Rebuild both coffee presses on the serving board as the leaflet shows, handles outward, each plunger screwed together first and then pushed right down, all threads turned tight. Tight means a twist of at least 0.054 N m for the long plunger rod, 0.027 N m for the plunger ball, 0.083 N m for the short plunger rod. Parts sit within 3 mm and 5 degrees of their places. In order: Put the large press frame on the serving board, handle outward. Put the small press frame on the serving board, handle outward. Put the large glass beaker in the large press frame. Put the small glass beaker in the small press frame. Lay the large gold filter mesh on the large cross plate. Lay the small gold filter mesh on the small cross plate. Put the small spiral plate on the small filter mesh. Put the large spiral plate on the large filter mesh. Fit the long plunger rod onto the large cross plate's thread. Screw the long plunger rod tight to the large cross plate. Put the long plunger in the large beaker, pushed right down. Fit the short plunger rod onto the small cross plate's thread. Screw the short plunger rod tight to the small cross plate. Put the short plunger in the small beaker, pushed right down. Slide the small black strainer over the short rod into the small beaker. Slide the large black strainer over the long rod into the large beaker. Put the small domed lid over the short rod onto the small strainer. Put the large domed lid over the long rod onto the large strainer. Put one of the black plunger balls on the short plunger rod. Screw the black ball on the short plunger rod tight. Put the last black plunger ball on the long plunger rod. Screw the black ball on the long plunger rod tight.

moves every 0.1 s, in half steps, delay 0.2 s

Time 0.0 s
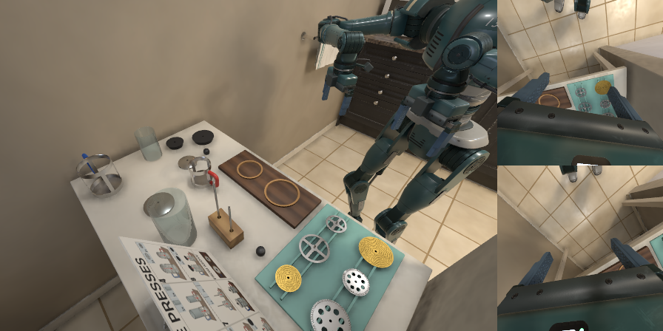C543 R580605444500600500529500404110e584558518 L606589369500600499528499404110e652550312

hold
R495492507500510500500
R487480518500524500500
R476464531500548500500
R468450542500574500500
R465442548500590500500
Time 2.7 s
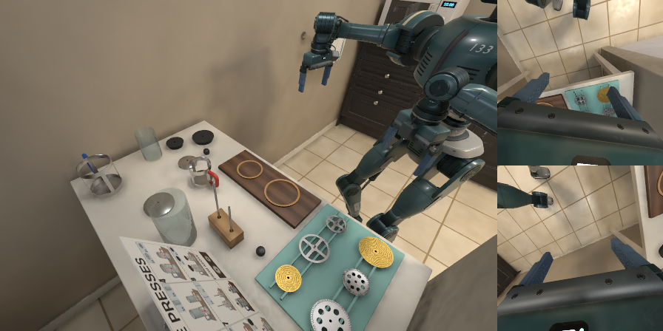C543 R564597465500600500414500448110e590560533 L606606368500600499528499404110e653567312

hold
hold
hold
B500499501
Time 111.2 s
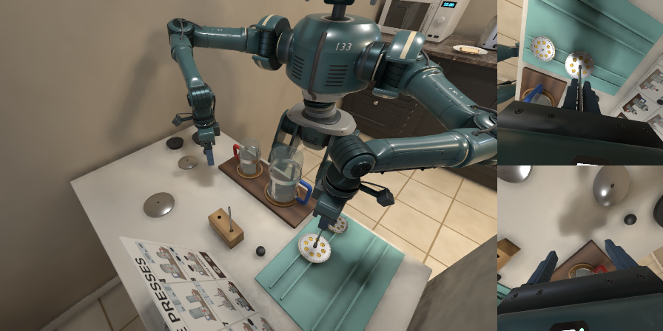C543 R466630405501600501477500597090e442550471 L546620326501600500450500413008e619567342

hold
L500500500500496500500
hold
L500500500500508500492
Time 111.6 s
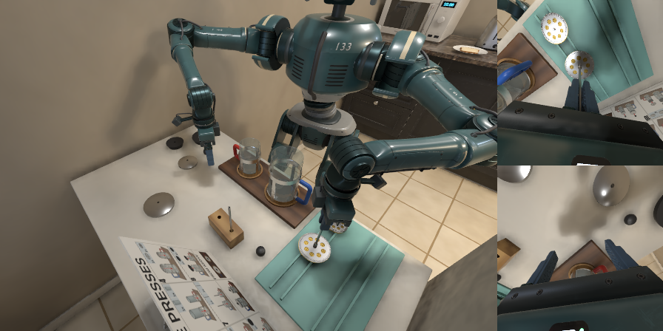C543 R466631405501600501477500597090e442550471 L546620326501600500491500400008e618568342

L500502500500550500500
L500506500500596500500
L500508500500618500500
L500508500500622500500
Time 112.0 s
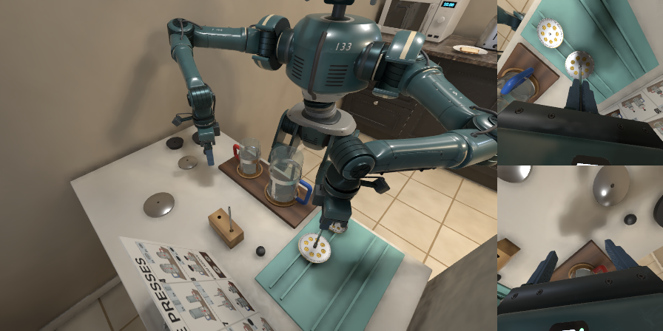C543 R466631405501600501477500597090e442550471 L546620326501600500468500405005e618568342

L500510500500624500500
L500510500500624500500
L500510500500622500500e502490499
L500510500500622500500e504492500
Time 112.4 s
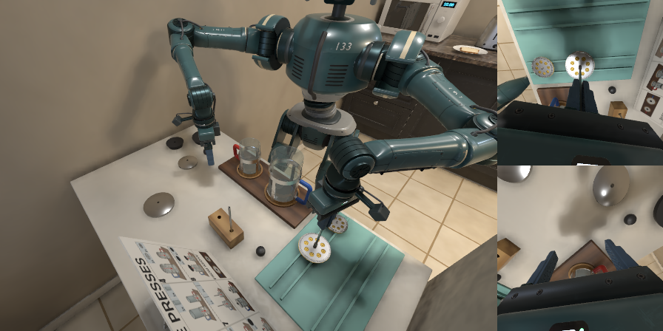C543 R466630405501600500477500597090e442550471 L546620326501600500406501466005e618567342

L500510500500624500500
L500510500500624500500
L500510500500624500500
L500510500500624500500
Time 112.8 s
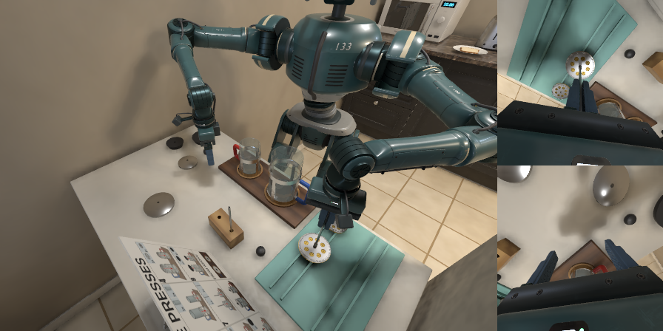C543 R466630405501600500477500597090e442550471 L546620326501600500414501552005e619566342

L500510500500622500500
L500510500500622500500
L500510500500624500500
L500510500500624500500
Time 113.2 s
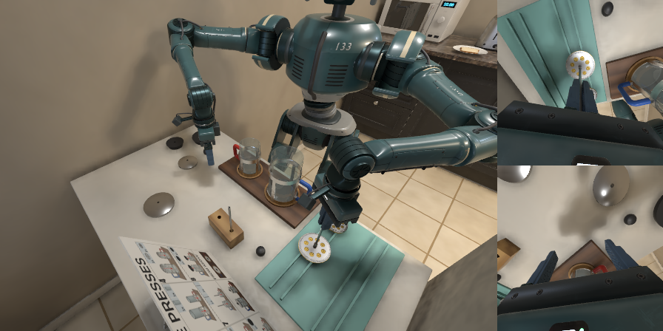C543 R466630405501600500477500597090e442550471 L546620326501600500487501599005e619566342

L500510500500624500500
L500510500500622500500
L500510500500622500500e497494499
L500510500500624500500
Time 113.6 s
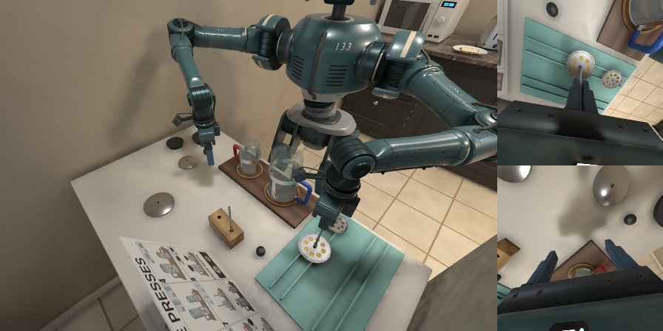C543 R466630405501600500477500597090e442550471 L546620326501600500570500572005e619565342

L501510502500624500500
L501510502500622500500
L501510502500622500500
L500510500500622500500
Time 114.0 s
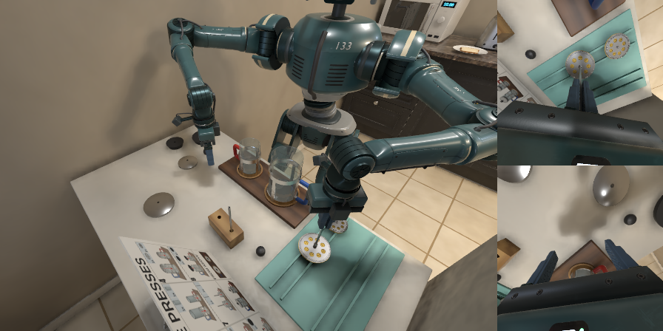C543 R466631405501600500477500597090e442550471 L546620326501600500600499490005e619564342

L500510500500624500500
L501508502500608500511
L501504502500524500500
L501500502500434500500
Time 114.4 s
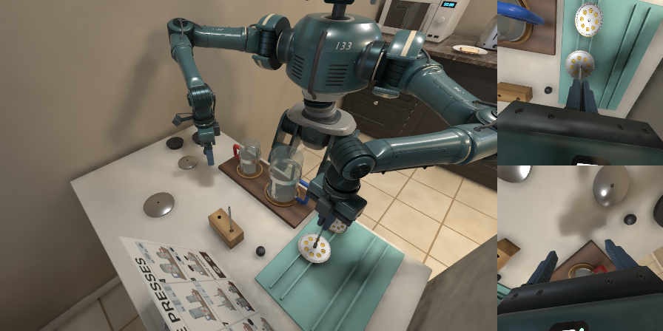C543 R466630405501600500477500597090e442550471 L546620326501600500556499417005e618564342

L500496500500386500500e497494499
L500494500500378500500
L500494500498378501500
L500498500498376501500
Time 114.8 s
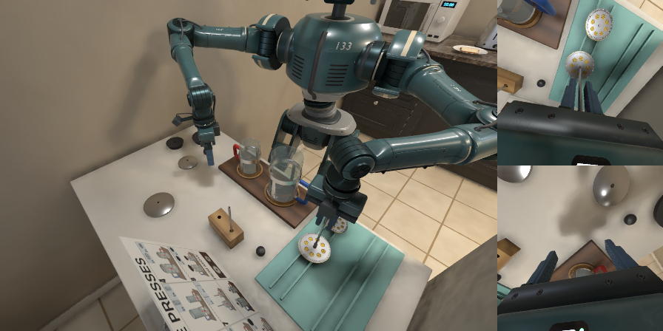C543 R466630405501600501477500597090e442550471 L546620326501600500586499450016e619564342

L500500500500376500500
L500500500500378500500
L500500500500378500500
L500500500500378500500e497498499
